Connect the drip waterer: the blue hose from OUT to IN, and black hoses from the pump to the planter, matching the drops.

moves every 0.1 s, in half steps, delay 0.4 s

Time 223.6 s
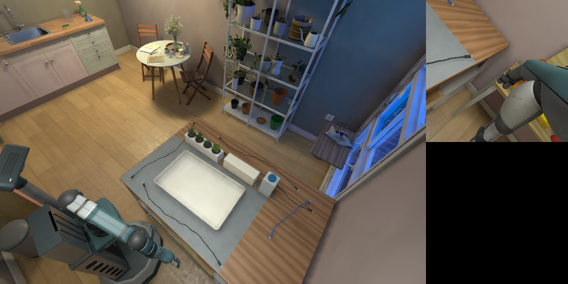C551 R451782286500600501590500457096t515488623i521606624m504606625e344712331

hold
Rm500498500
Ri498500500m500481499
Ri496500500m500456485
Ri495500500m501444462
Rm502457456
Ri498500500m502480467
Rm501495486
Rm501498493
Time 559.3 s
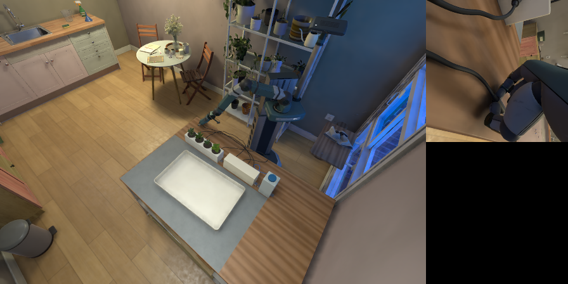C551 R478833574472585545415500447001t518535605i518558607m506545563e568715566

R501492502
R501482502502498499500t501513493i503485491
R500474500504496499500t501509496i502489494m500501499
R499476496510490497500t501506498i502492496
R497480490515482493500
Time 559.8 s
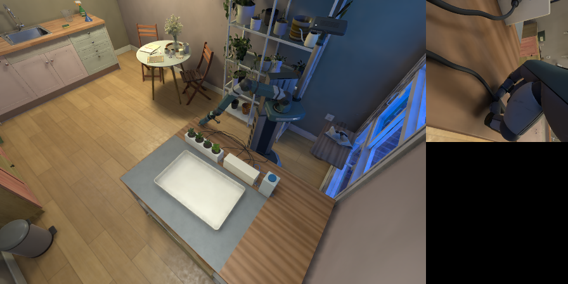C551 R478832574472585545415500447001t518535605i518558608m506545563e568715566

R498486488520476492500i502492495
R498490486522474491500
R498490486524472491500
R497490489524470491500
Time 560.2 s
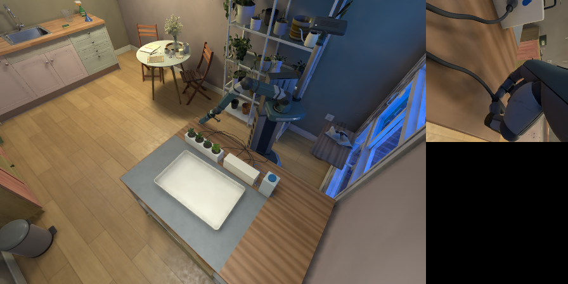C551 R478828573471583547418504443002t518535606i519558608m506546562e569711565

R497490489524470491500
R498490486522472491500
R498490486522472491500
R498492488522470491500
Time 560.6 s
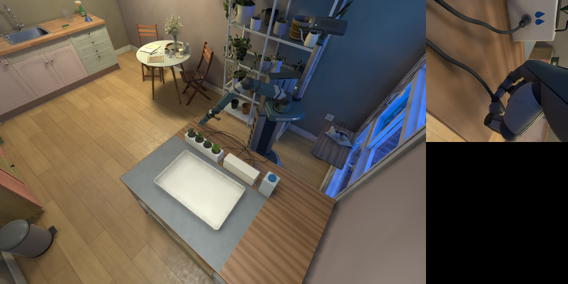C551 R477825571466576555432520430002t518535606i519558608m506546562e569710563

R498492488522470491500
R498490488520470492500
R498490488520470492500
R498490488520468492500
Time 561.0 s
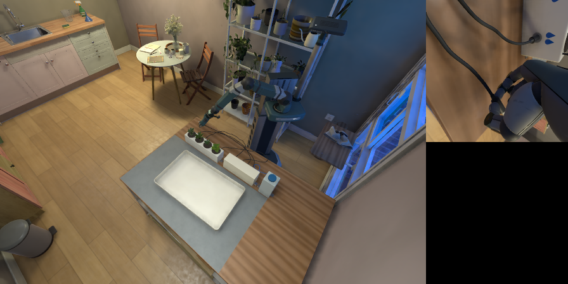C551 R476823568458569559450537422002t518535606i519558608m506546562e570709561

R500490487520468492500
R502490487520468490500
R511490480519468492500
R519492473517468493500
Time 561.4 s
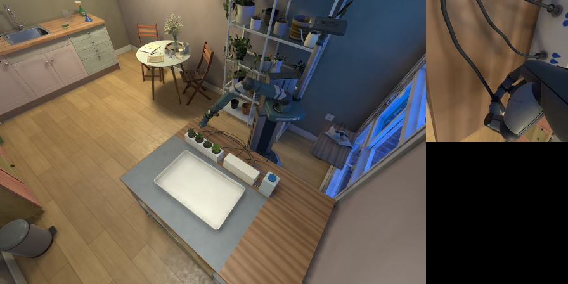C551 R476821566449562559471552420002t518535606i519558608m506546562e570708560

R530494468517466493500
R537494462517466493500
R540492461515466493500
R542492460515466493500
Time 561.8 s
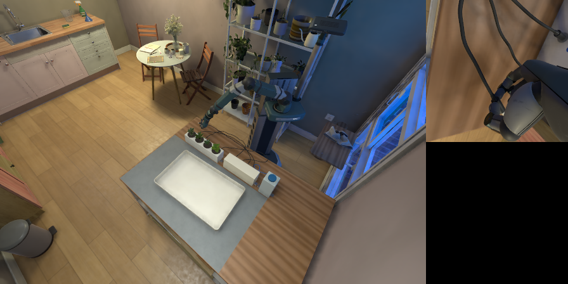C551 R477818562438557554494565424002t518535606i519558608m506546562e571706558

R542494460515466493500
R540494459515464493500
R540494459515464495500
R542494458513466496500
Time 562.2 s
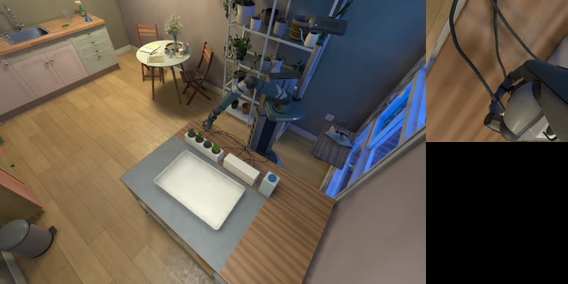C551 R484817553429555544515573434002t518535606i519558608m506546562e573701554

R547498455511470495500
R551502449508474493500
R556506442505480494500
R562510435501484496500
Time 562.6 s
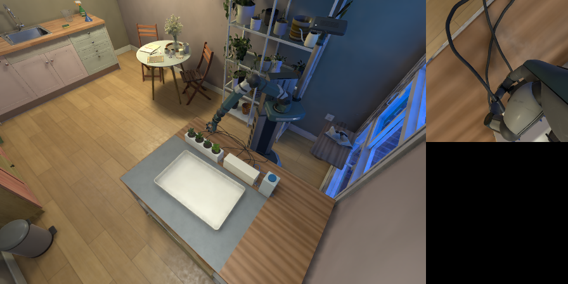C551 R493815544421553530534579449002t518535606i519558608m506546562e577696550

R561512432499486496500
R552514430498490494500
R527520431498496492500
R502524437499500490500
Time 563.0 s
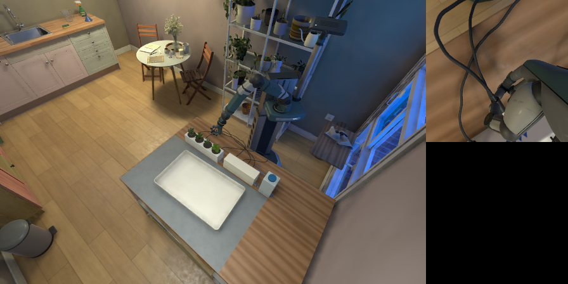C551 R504816533418555518545580460002t518535606i519558608m506546562e581691545

R482520447499504490500
R475516459500506492500
R485510477498504494500t500506498i501491494
R495504491499502498500
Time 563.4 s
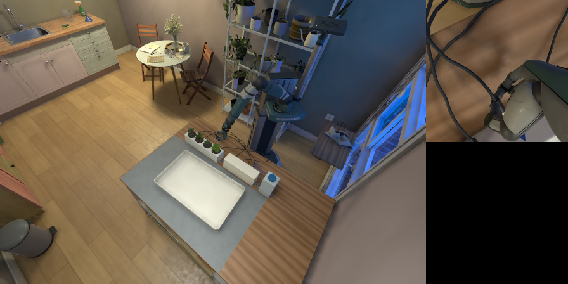C551 R512820518420559513551577462002t518535606i519558608m506546562e583691537

hold
Ri502492495
R499500498
R493502490498500501500
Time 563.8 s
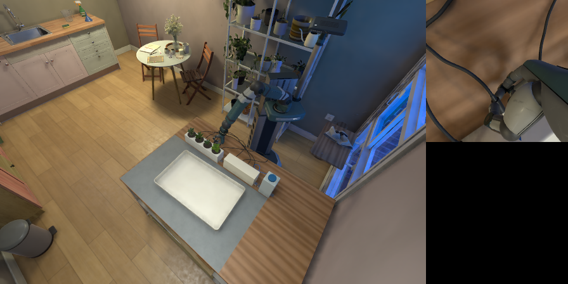C551 R509823511424563515553574460002t518534606i519558608m506546562e581697533

R487504483498502501500
R484504480
R486502481
R490500486
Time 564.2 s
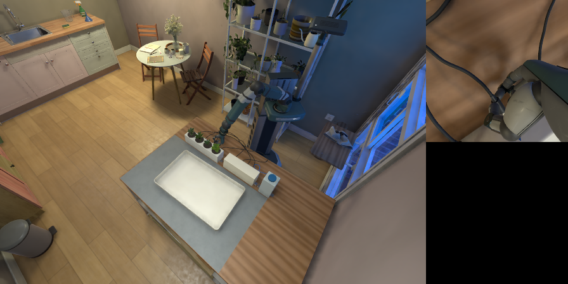C551 R509823511424563515553574460002t518534607i519558608m506546562e581697532

R493500490
R495500491
R496500493
hold
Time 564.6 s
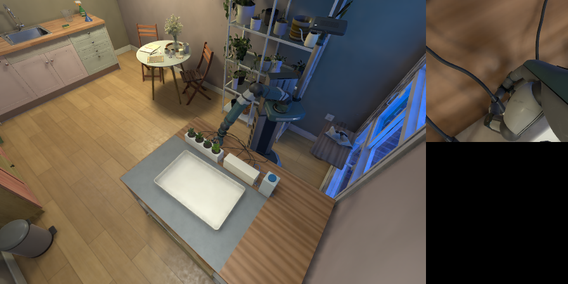C551 R505824507424563515553574459002t518534607i519558608m506546562e580700531

hold
hold
R500500500500500500500
hold
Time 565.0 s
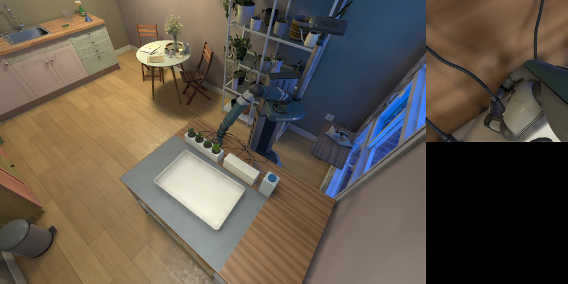C551 R504824506424563515553574458002t518534607i519558608m506546562e580701530

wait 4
R499500496
R496500495
R494500493t501507497i501491494
R494500493t501509496i501490493
R496500493t501508497i501490494
R493496492500498500500t501509496i502490493
R491496492501498498500t501511495i503488492
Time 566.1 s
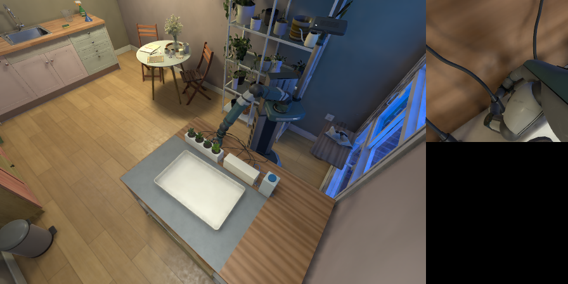C551 R504824505424563515553574458002t518534607i519558608m506546562e580702530

R491498490501498498500t500512494i503487491
R491498490t500514493i503485490
R491496490500498500500t500515492i503484489
Ri503484489
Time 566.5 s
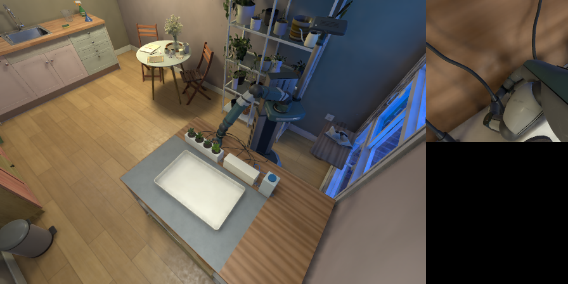C551 R503824504424564515554574459002t519534606i518558607m506546562e579703529

R494496493
R494498495500500500500i502484489
hold
hold
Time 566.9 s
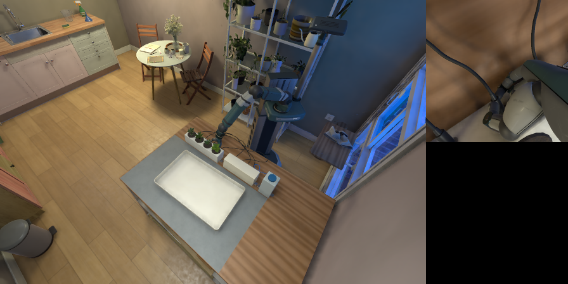C551 R502824503425564514555573460002t520535606i520558607m506546562e579704529

R494496495500500500500
R493496496
R494498495
R497498497499502502500
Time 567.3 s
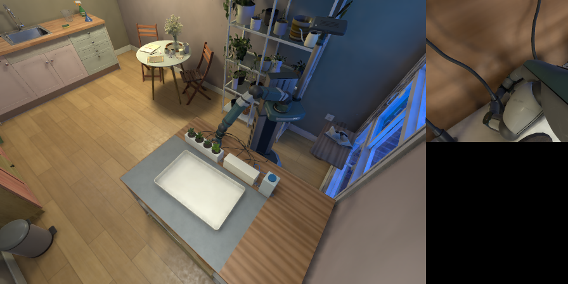C551 R502824503425565514556573461002t520535606i519558607m506546562e579704529

R501498502
R504498505497504503500
hold
hold
R503498503500500500500
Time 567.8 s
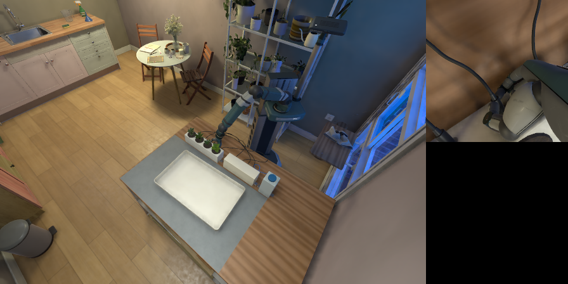C551 R502824503425564514555573460002t519535606i519558607m506546562e579704529

hold
R502498501t500511495i502487492
R501500498t500504498i501495497
R499500496501498498500t500499500i499501500
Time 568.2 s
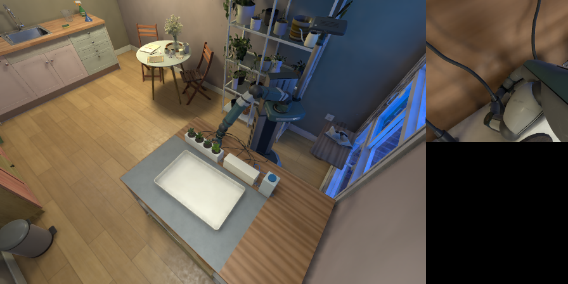C551 R503824503424563515553574459001t518535606i519558608m506546562e579703529

Rt500497500i497504500
Rt500495501i499505500
Rt499493500i498510499m500499505
Rt499493501i499507500m500499506
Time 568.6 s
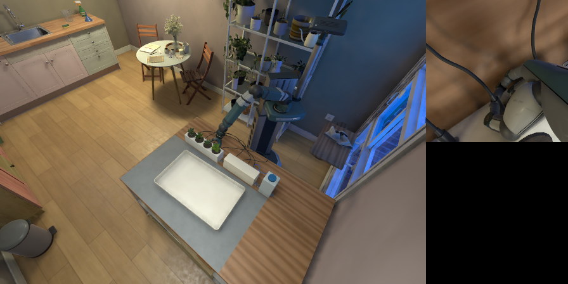C551 R503824503424563515554574459002t518534606i521558608m506546562e579703529

Rt499497500m500498508
Rm500499507
hold
Rm500500503
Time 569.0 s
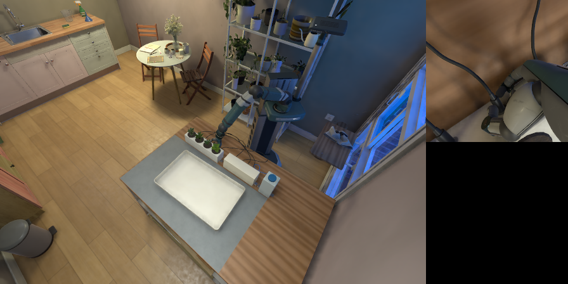C551 R502824503425564515554573460012t518528607i518565607m506545565e579703529

R502498499t500501500i500499500m500500502
R504490499
R508480498500498500500
R514466498
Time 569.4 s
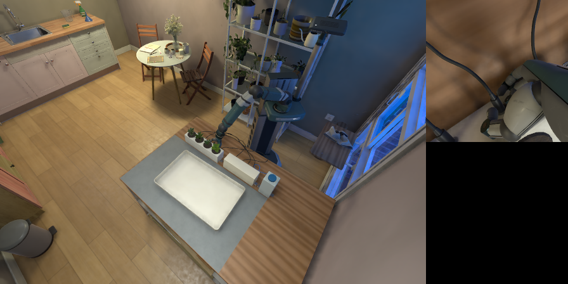C551 R502824503425564515554573460014t517526607i517568608m506543573e579703529

R518460499500498500500
R510460505
R496466516501498502500
R476478532501500504500
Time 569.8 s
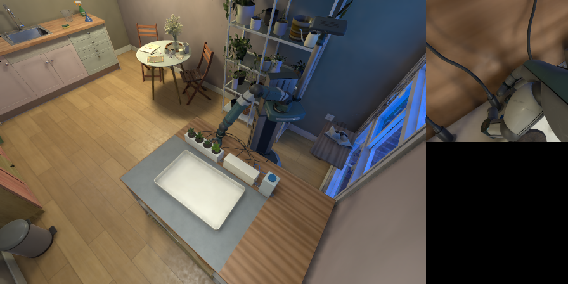C551 R504821503424564514555574460013t517527607i517567608m506543574e580702529

R458490546501502504500
R447502552502502506500
R446510550502502506500
R455516539
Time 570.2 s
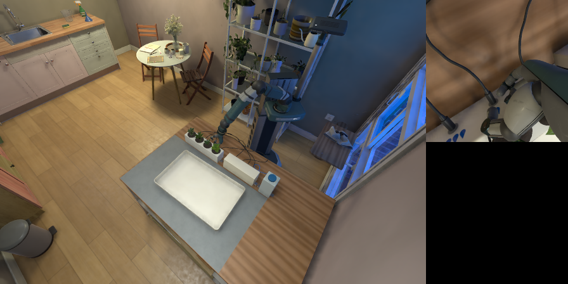C551 R504813505423563513554574461013t517527607i517567608m506543574e583695531

R466522525
R475526514501500502500
R480528508501502502500
R483528505
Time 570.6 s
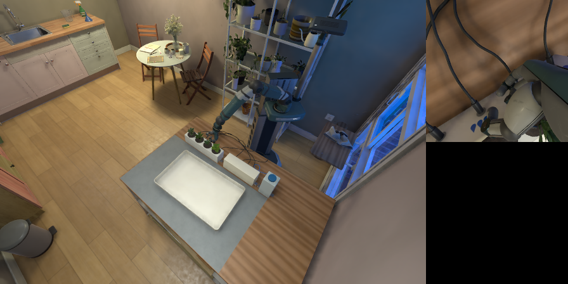C551 R494814515422560515551577461013t517527607i517567608m506543574e579698536

R485528505
R486522502
R490516501
R496508501
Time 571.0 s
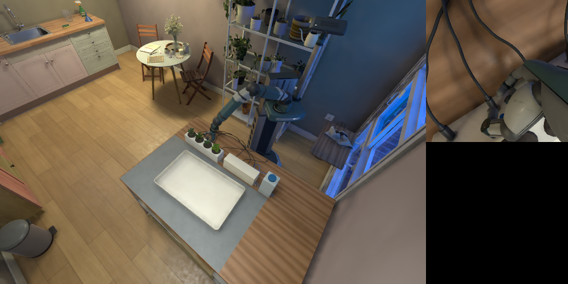C551 R488820518421560516550577461013t517527607i517567608m506543574e575704537

hold
hold
hold
hold
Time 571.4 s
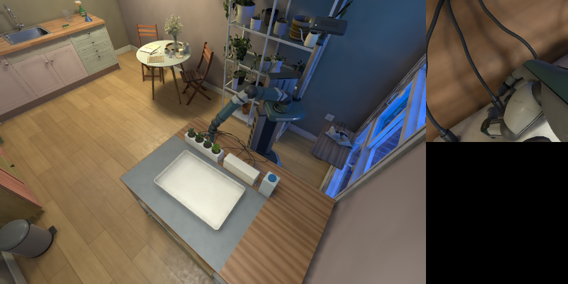C551 R486824518421559517550577461013t517527607i517567608m506543574e573710537

R500500500500502500500
hold
R500500500500500500500
hold
Rt500504500i500495500
hold
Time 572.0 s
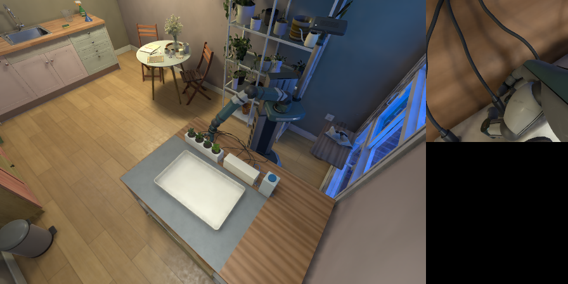C551 R486824518421559517550577460013t517527607i517567608m506543574e573710537

Ri500495500
Rt500503500i501495500
Ri501495500
Rt500502500i501495500
Rt500502500i500500499
Rt500501498i500497498
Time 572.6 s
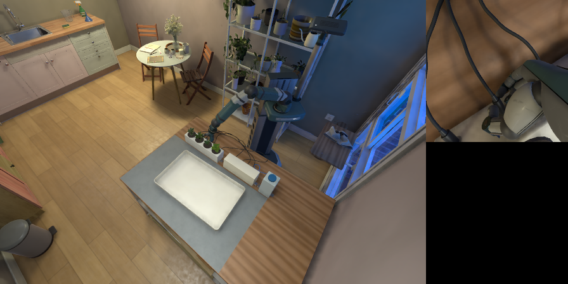C551 R486824518421559517550577460007t517531607i518562608m506543574e573710537

Rt501507495i501491495m500500498
Rt502513492i503485492m500500497
Rt502515492i503485491m500500497
Rt502515493i503484491m500500497
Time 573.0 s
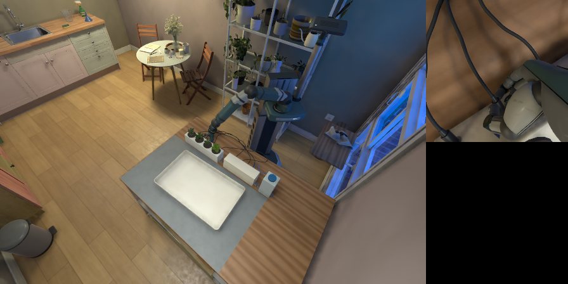C551 R486824518421559517550577460003t517533607i519559608m506543574e573710537

Rm500500497
Rm500500497
Rt502515492m500500497
hold
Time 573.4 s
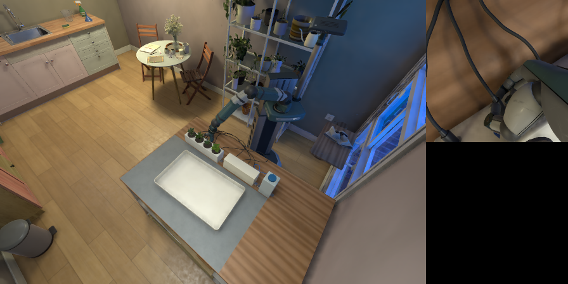C551 R486824518421559517550577460001t517534605i518557607m507543571e573710537

R499500498m500500497
hold
R499498496i503484489m500500497
R496498495
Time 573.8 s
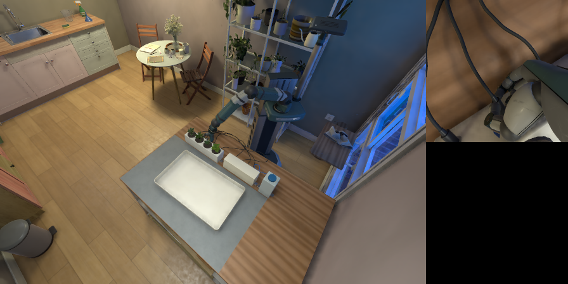C551 R486824518421559517550577460000t518535606i519557608m507544568e573710537

R496500493
R493500492m500501499
R493498492
R493496492
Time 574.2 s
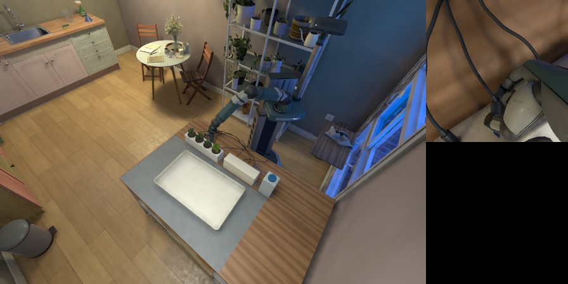C551 R486824518421560517550577460000t518535605i519557608m507544565e573710537

R491496490
hold
R493498490
hold
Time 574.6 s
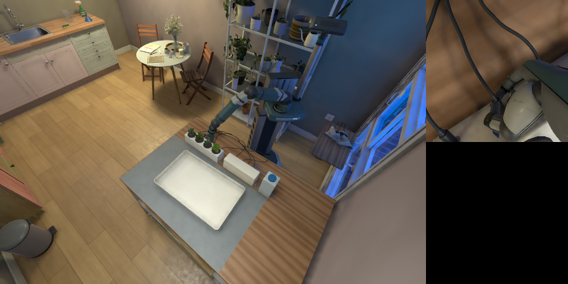C551 R485825517422560517550577460001t518535605i518557608m507544563e573711537

hold
R491496492
hold
R494496495
R499496498
R501498504
R504498505t500514493
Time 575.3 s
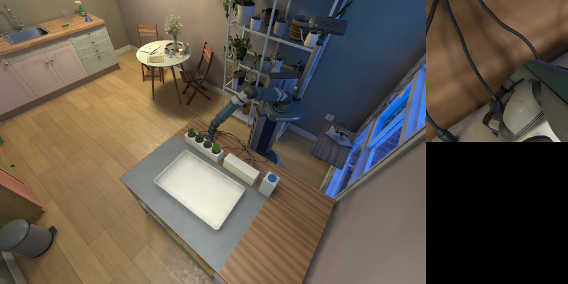C551 R485825517422560517550577460001t520535605i518557608m507544563e573711536

R504498505
hold
R503498503
hold
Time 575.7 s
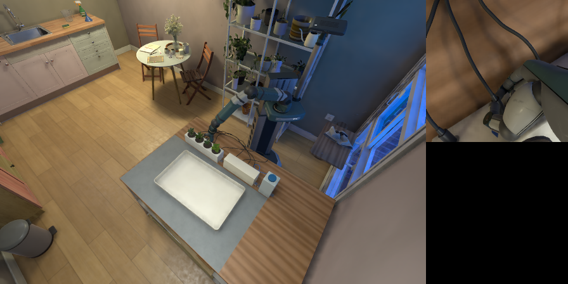C551 R485824517421559516550577461001t519535605i518557608m507544563e573711537

Rt500511495i503487491
R500500500t500504499i501495498
R499500498t501499500i500501500
Rt501497501i500503500
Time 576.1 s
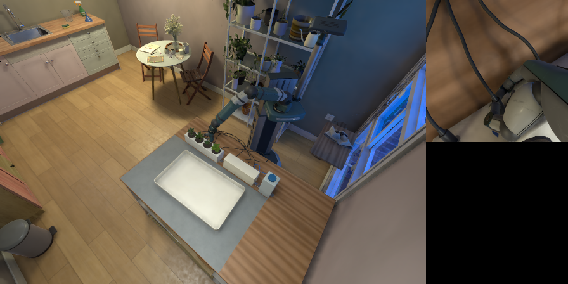C551 R485824517421559517550577460001t518535605i518557608m507544563e573710537

R499500496t500495500i499505499
Rt499490500i499510498m500499505
Rt499492500i499509499m500500506
Rt499497500i499505500m500500506
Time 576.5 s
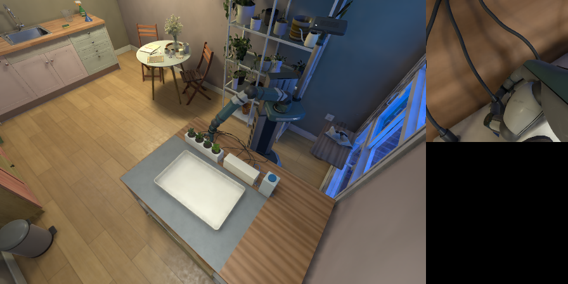C551 R485824518421559517550577460003t518534606i518559609m507544563e573710537

Rm500500506
Ri500499500m500499505
hold
R502498499t499494501i499506500m500500502
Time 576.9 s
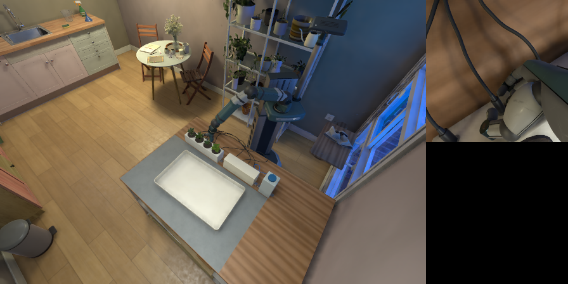C551 R485824517421559517550577460016t518525606i517568607m507544568e573711537

R504494499t499492501i499508500
R508486500
R516476499
R523466499500498500500
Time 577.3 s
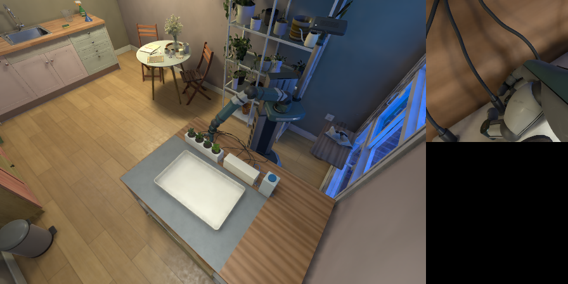C551 R485824517421559517550577460014t517526606i517568608m507543573e573711537

R534454502
R544446508
R558440514
R568438519
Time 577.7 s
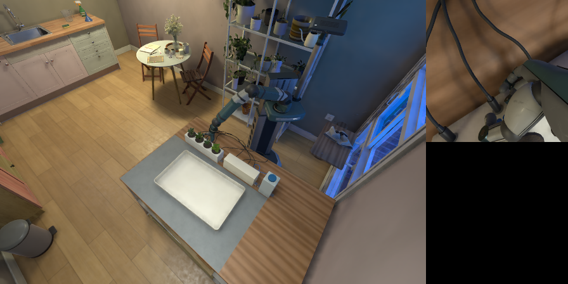C551 R488821517421559516550577460026t516518607i516576608m507543574e574707537

R571440520
R566446520
R553456515502498499500
R539468511
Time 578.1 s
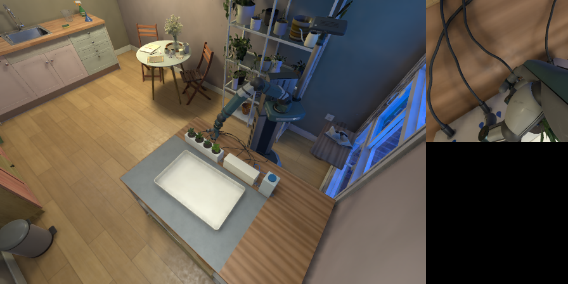C551 R498809519421559516550577461026t516518607i516576608m507543574e581694538

R521484506
hold
hold
hold
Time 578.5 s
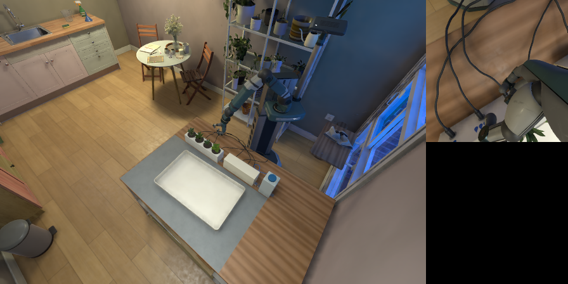C551 R511798523421559515550577461026t516518607i516576608m507543574e592680542

hold
hold
R500500500500500500500
hold
